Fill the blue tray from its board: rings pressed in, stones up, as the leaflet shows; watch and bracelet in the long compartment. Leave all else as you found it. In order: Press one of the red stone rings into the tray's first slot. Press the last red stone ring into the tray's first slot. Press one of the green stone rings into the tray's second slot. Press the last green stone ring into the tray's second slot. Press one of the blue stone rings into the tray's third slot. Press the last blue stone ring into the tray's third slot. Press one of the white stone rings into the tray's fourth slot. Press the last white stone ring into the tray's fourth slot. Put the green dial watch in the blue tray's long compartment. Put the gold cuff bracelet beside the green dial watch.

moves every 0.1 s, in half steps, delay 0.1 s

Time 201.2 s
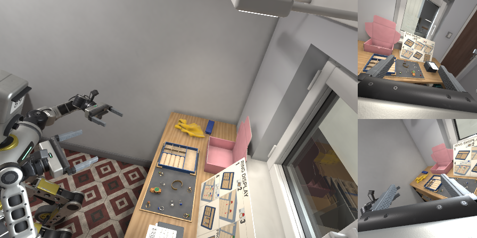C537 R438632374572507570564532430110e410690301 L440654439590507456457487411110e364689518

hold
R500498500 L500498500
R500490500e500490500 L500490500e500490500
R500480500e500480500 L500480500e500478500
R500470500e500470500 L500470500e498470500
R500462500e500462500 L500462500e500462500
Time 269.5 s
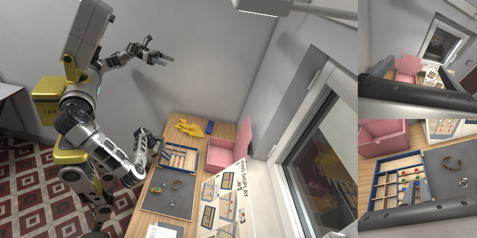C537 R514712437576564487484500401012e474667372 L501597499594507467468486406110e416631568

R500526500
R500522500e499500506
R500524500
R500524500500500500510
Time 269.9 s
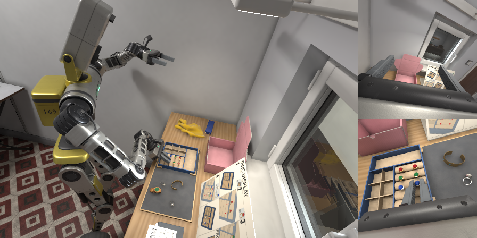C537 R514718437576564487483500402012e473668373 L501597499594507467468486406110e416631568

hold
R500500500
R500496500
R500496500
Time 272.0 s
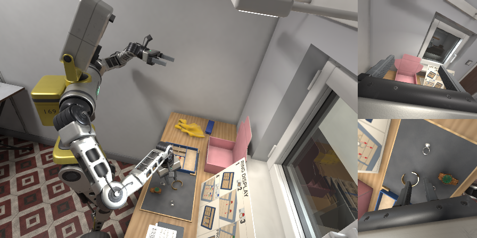C537 R518713396523597496412519457030e462658341 L501597499594507467468486406110e415631568

R508520422533548527500
R509518432530540524500
R505514452523528517500
R503508470513518511500
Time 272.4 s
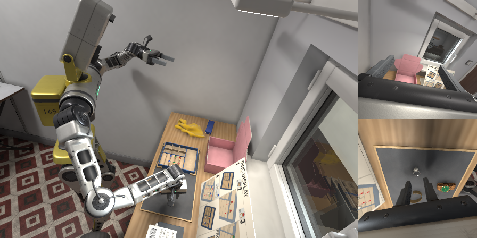C537 R520717379504599517400505495030e456654333 L501597499594507467468486406110e415631568

R501504485505508505500
hold
hold
hold
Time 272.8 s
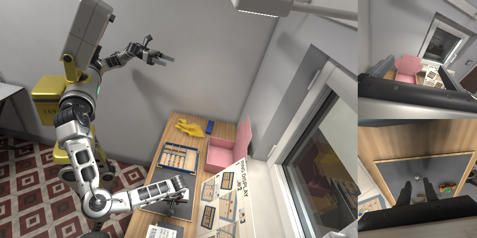C537 R520718375501597523400500503030e455654332 L501597499594507467468486406110e415631568

R500518500
R500534500498498500500
R498536500
R500530502
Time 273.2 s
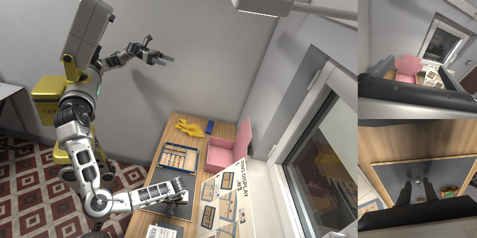C537 R520723375500598522400500502030e455655333 L501597499594507467468486406110e415631568

R500522500
R500512500
R500506500
R500504500500500500470
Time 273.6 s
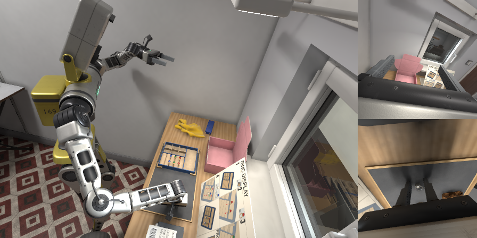C537 R520726375500598522400500502030e455657335 L501597499594507467468486406110e415631568

hold
hold
hold
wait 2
R498472500
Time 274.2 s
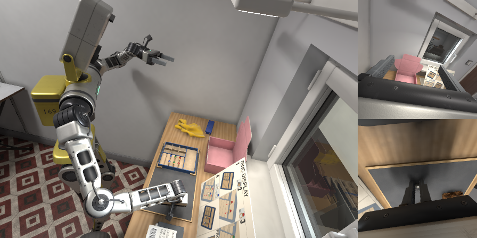C537 R520726375500598522400500502012e455657335 L501597499594507467468486406110e415631568

R499442504500498500500
R500432516495492495500
R496442534485482489500
R492458561475470479500
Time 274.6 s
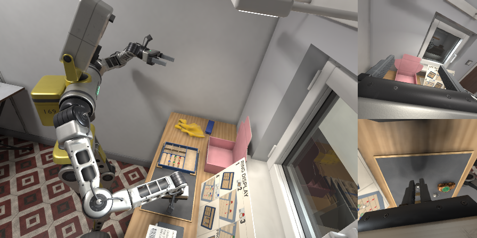C537 R520715377502598519400503498012e455653333 L501597499594507467468487406110e415631568

R489472585467460473500
R486478598462454468500
R487482602461452466500
R487486604459450466500
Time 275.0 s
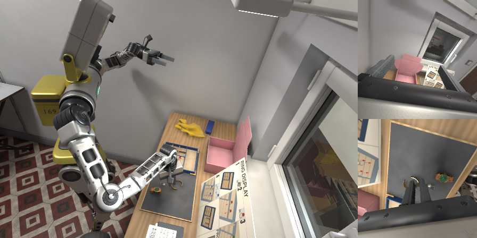C537 R517709396521598496409518464012e461656339 L501597499594507467468486406110e415631568

R486492606459450465500
R486498606459450465500
R487502604459450465500
R487506604459450465500
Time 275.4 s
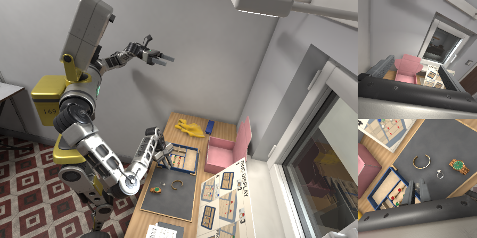C537 R514707420550584480436521426012e471663357 L501597499594507467468486406110e416631568

R487510602459450466500
R487512593464454469500
R488514581469460472500
R491510560479472480500
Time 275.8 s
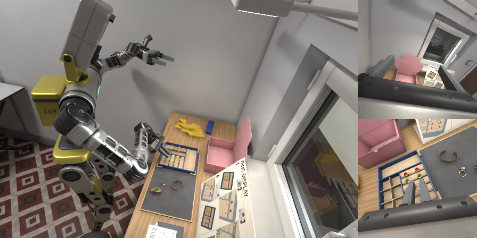C537 R511710441576562481471507405012e476667378 L501597499594507467468486406110e416631568

R494506536487482489500
R497504515493490496500
hold
hold
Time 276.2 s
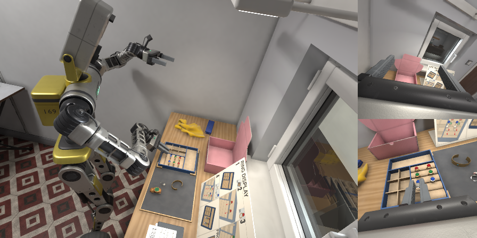C537 R511711448583554485483499401012e476667386 L501597499594507467468486406110e415631568

R502512500502502501500
R504524499
R502526500
R498522500
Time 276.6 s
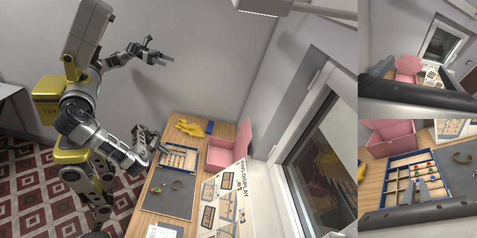C537 R511714448582555485482500402012e476668386 L501597499594507467468486406110e415631568

R498520500
R496526501
R496528499
R498508499500500502510
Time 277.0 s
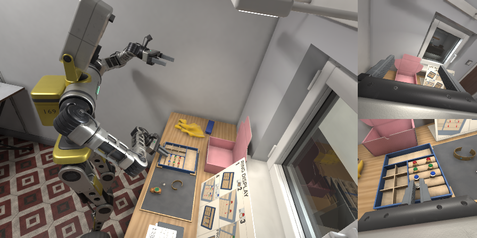C537 R511718448583554485482500402012e474670387 L501597499594507467468486406110e415631568

R498504499
R502498500
hold
R500498500
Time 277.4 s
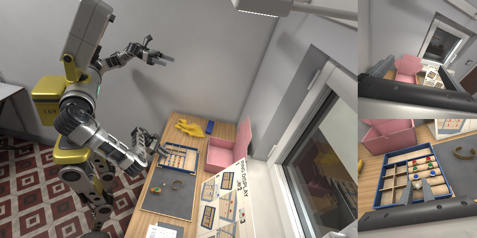C537 R511718448582555485482500402022e474670387 L501597499594507467468486406110e415631568

hold
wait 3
R500480500
R500460498
R499460488504504509500e518480481
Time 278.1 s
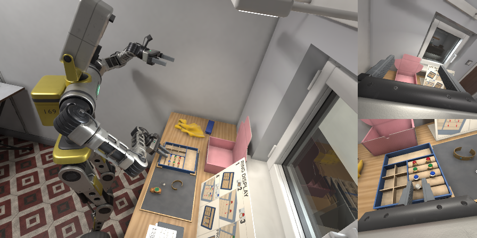C537 R511717448582555485482500402022e475669387 L501597499594507467468486406110e415631568

R500468475511508522500
R500482455519514537500
R498492439524518550503
R498500429528522559500
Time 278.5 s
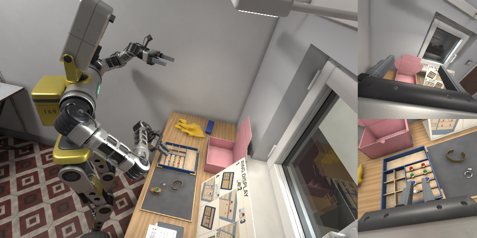C537 R510710442571569486476505403022e477665378 L501597499594507467468486406110e416631568

R497504425529522563500
R494510423530522565500
R494516423532524564500
R494520423532524564500
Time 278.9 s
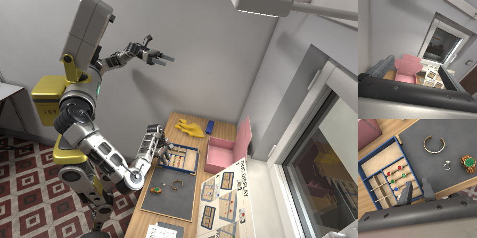C537 R510710426531595496456511411025e474661358 L501597499594507467468486406110e416631568

R495522427531522563500
R497524433528520557500
R496522441524518550500
R496516458517514537500
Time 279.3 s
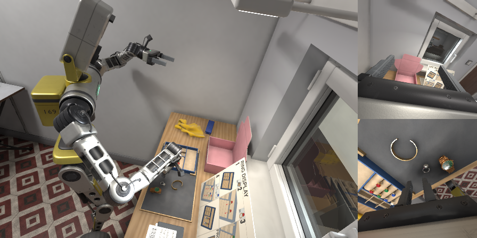C537 R509715410486597518437506422025e468657346 L501597499594507467468486406110e416631568

R496512476509508522500
R498506490504502509500
hold
R500500500500500500500
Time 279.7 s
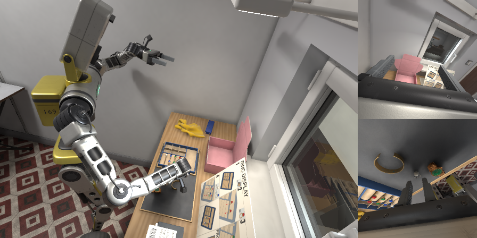C537 R508718403469591529432500427025e467658346 L501597499594507467468486406110e416631568

hold
R500504500
R500518500
R500532500
R500534500
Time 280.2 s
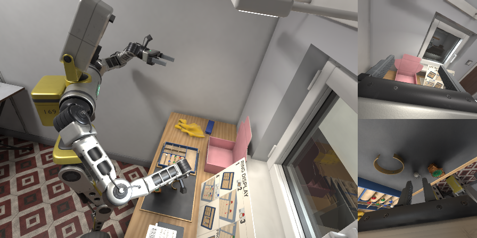C537 R508719403469591529432500427025e467658346 L501597499594507467468486406110e416631568

R500530500
R500522500
R500512500
R500504500
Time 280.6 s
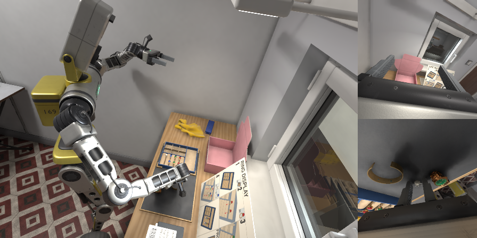C537 R508726403469591529432500427025e467661348 L501597499594507467468486406110e416631568

R500504500
R500504500498500500475
hold
hold
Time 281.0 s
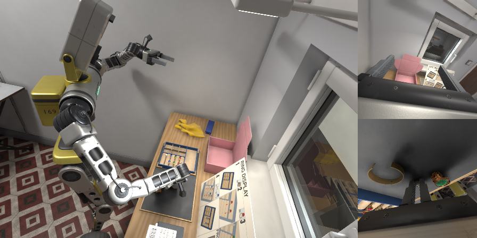C537 R508726403469591529432500427012e467661348 L501597499594507467468486406110e416631568

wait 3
R498472499
R498442500
R500432508496496491500
R498442519492492481500
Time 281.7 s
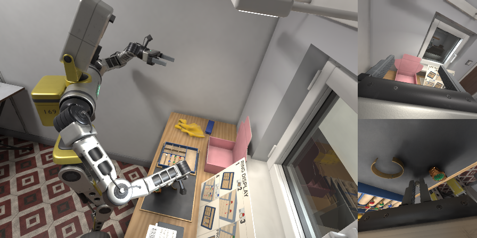C537 R508720403469591528432500427012e467659346 L501597499594507467468486406110e416631568

R500456535484486467500
R499472548477482454500
R499480556473478445500
R499486556472476443500
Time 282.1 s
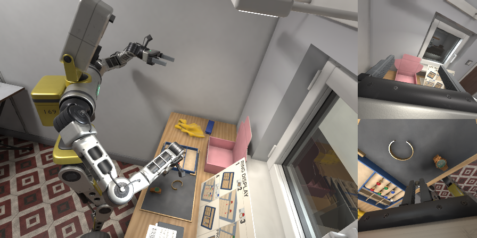C537 R508710410491599514440506420012e469656346 L501597499594507467468486406110e416631568

R499492558472476441500
R500500560472476441500
R500506560472476441500
R499512558474478440500
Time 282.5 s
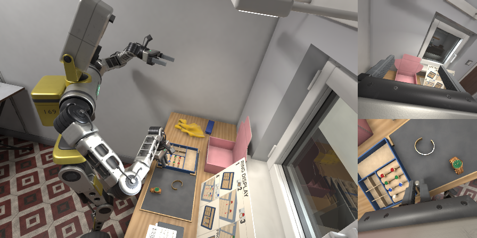C537 R508708423534594494460509409012e473659356 L501597499594507467468486406110e416631568

R500514553475478444500
R500516545478482452500
R500512533486486466500
R499508521491490480500
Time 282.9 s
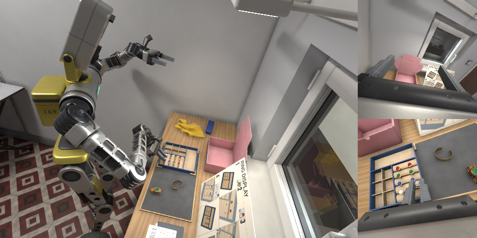C537 R507711435570570486478503403012e475666371 L501597499594507467468486406110e416631568

R500502508496496491500
hold
R500500500
hold
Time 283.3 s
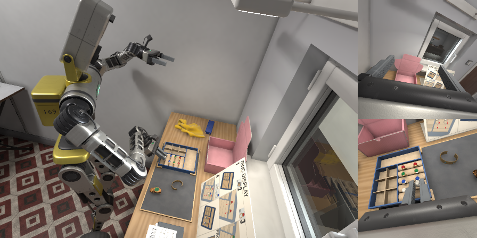C537 R507712438577563487482501402012e475667374 L501597499594507467468486406110e416631568

R500504500
R500514500498500500500
R498524500
R499526502
R500522500
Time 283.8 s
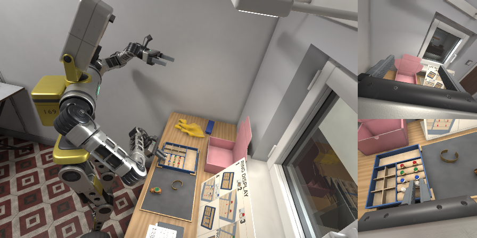C537 R507715438577563486482500402012e474668375 L501597499594507467468486406110e416631568

R502522500
R500524500500500500510
R500512500
R500504500
